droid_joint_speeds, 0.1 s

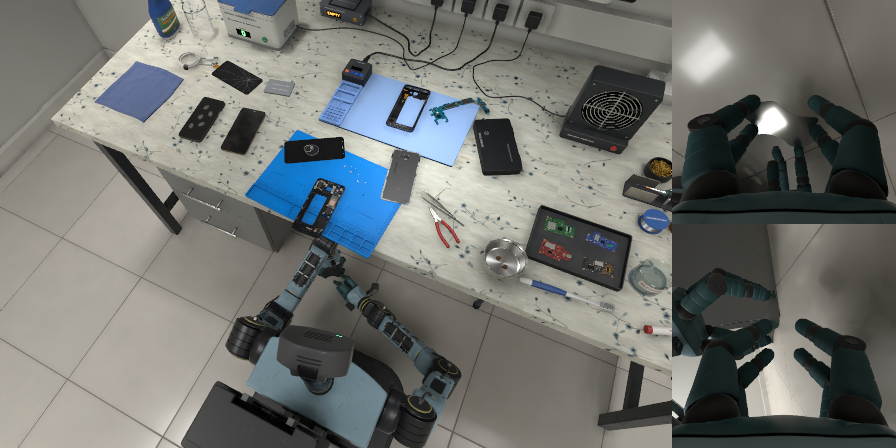R joints 38 16 -85 78 9 -2 -147, 449 157 99, 38 86 -34, -14 -32 -94, 22, tips 19 -19 131, 19 19 131, -19 19 131, -19 -19 131. L joints 21 7 -10 90 9 -109 156, 488 225 112, 1 3 -100, 83 -56 0, 47, tips 19 32 131, 19 -32 131, -19 -38 132, -19 37 131. Torso joints 17. Camera -54 -164 1662, 41 25 -88, 44 -90 -6

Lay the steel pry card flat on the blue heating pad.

[0.09, -0.31, -0.05, -0.38, 0.01, 0.07, 0.06, 0.80, 0.000, 0.000, 0.000, 0.000, 0.000, 0.000, 0.000, 0.000, 0.000, 0.000, 0.000, 0.000, 0.00, 0.00, 0.00, 0.00, 0.00, 0.00, 0.00, 0.57, 0.000, 0.000, 0.000, 0.000, 0.000, 0.000, 0.000, 0.000, 0.000, 0.000, 0.000, 0.000, 0.000]
